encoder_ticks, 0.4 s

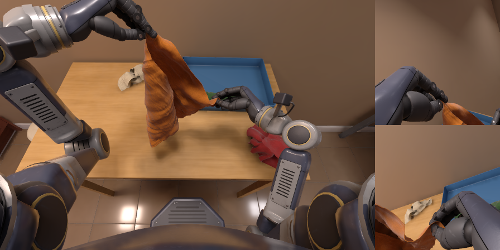R joints 20 -5 -6 130 52 -74 31, 417 -89 1117, 19 89 -41, 98 -21 1, 0, tips 16 47 121, 22 56 126, 4 54 124, -13 50 122, -28 52 109. L joints 19 49 -2 122 71 -94 13, 422 80 1325, 24 -71 -67, -64 40 -66, 0, tips 15 -48 123, 25 -51 126, 3 -46 124, -12 -46 122, -28 -49 110. Torso joints 677. Base. Head 0 60. Camera 100 0 1522, 50 0 -87, 0 -100 0
2280,1991,1981,3522,2639,1211,2402,0,16,47,121,22,56,126,4,54,124,-13,50,122,-28,52,109,2262,2602,2028,3440,2859,982,2191,0,15,-48,123,25,-51,126,3,-46,124,-12,-46,122,-28,-49,110,677,0,0,2048,2048,2729

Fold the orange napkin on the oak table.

2312,2174,2013,3496,2710,1006,2404,0,18,65,113,20,41,119,5,48,121,-13,51,122,-28,53,109,2292,2600,2033,3431,2881,928,2212,0,18,-72,110,19,-34,119,5,-39,121,-12,-47,122,-28,-49,110,677,0,0,2048,2048,2729
